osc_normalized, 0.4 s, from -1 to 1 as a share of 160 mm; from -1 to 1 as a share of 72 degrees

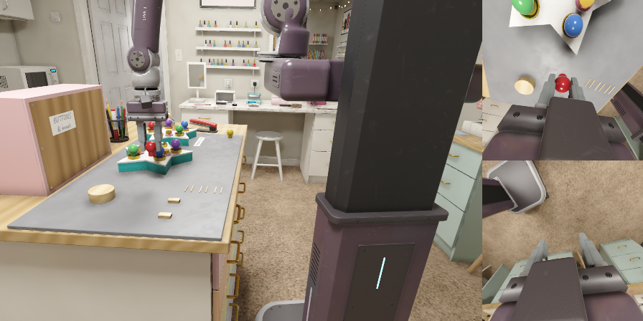R 349 -257 178, 0 0 -100, 98 -22 0, 63. L 102 521 116, -1 0 -100, 0 -100 0, 29. Base. Camera -646 351 348, 93 -10 -35, -10 -100 2

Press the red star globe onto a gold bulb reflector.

[0.000, 0.000, 0.000, 0.000, 0.000, 0.000, -0.34, 0.577, 0.031, 0.066, 0.000, 0.000, 0.000, 0.67, 0.000, 0.000, 0.000]
